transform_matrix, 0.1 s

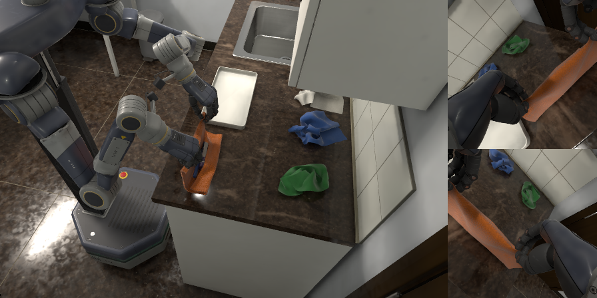R 458 -162 1031, -1 0 -100, 97 23 0, 0, tips 17 43 121, 24 58 124, 6 56 123, -10 43 56, -22 42 51. L 454 23 1031, 0 0 -100, -98 21 0, 0, tips 16 -45 121, 21 -61 125, 4 -58 125, -12 -56 122, -28 -58 109. Base. Camera 658 -655 1761, -11 61 -79, 97 23 3
right matrix: -0.234 0.972 -0.006 0.458 0.972 0.234 0.003 -0.162 0.004 -0.005 -1.000 1.031; gripper: 0.000; thumb: 0.017 0.043 0.121; index: 0.024 0.058 0.124; middle: 0.006 0.056 0.123; ring: -0.010 0.043 0.056; little: -0.022 0.042 0.051
left matrix: -0.213 -0.977 -0.002 0.454 -0.977 0.213 -0.003 0.023 0.004 0.001 -1.000 1.031; gripper: 0.000; thumb: 0.016 -0.045 0.121; index: 0.021 -0.061 0.125; middle: 0.004 -0.058 0.125; ring: -0.012 -0.056 0.122; little: -0.028 -0.058 0.109
base: 0.000 0.000 0.000

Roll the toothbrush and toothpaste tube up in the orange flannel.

right matrix: -0.234 0.972 -0.004 0.465 0.972 0.234 0.003 -0.163 0.004 -0.003 -1.000 1.034; thumb: 0.017 0.050 0.118; index: 0.023 0.052 0.122; middle: 0.006 0.052 0.121; ring: -0.011 0.043 0.055
left matrix: -0.213 -0.977 -0.002 0.460 -0.977 0.213 -0.004 0.022 0.004 0.001 -1.000 1.033; thumb: 0.016 -0.052 0.118; index: 0.021 -0.052 0.122; middle: 0.004 -0.056 0.123
